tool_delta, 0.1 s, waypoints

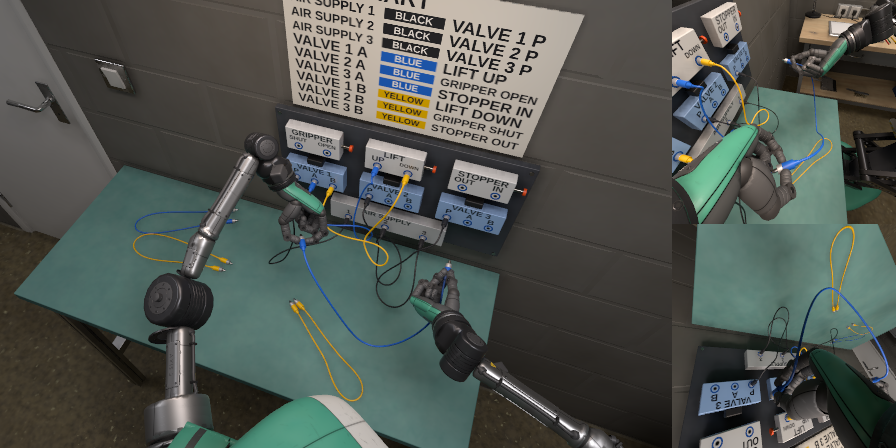R 216 818 473, 34 1 94, -56 81 19, 0, tips 16 41 124, 24 61 126, 6 47 124, -10 43 56, -22 42 51. L -76 814 547, -17 81 -56, -94 -30 -15, 2, tips 18 -34 106, 19 -57 107, 6 -45 64, -10 -43 57, -22 -42 51. Base. Camera 1104, -1 80 59, 100 1 0

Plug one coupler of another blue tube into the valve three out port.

R495503500499500500500t500511496i498492497m500498499r500500500l501500500 L496505501501500500498t500497499i501504498m500500500r500500500l500500500 B501481500
